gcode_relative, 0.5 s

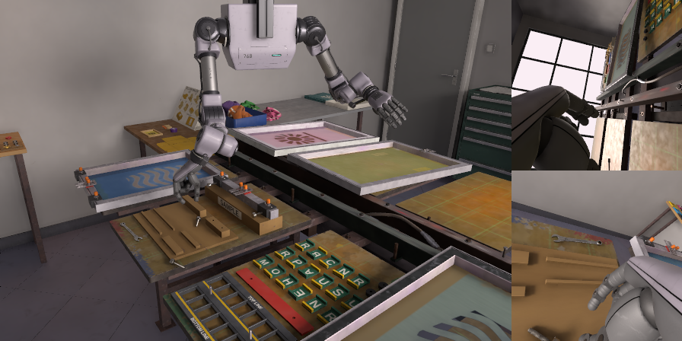R 478 -366 87, 3 14 -99, -30 -94 -15, 16, tips 15 25 125, 22 68 125, 5 43 74, -11 40 66, -27 37 60. L 427 414 282, 42 53 -73, -90 36 -26, 96, tips 15 12 123, 26 -105 124, 5 -106 125, -16 -106 122, -40 -102 103. Base. Camera 1718 -449 668, -90 23 -36, 25 97 0

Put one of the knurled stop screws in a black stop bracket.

T1 G91 G1 X13.4 Y21.1 Z-14.4 A-6.3 B1.5 C-9.9 S15.4
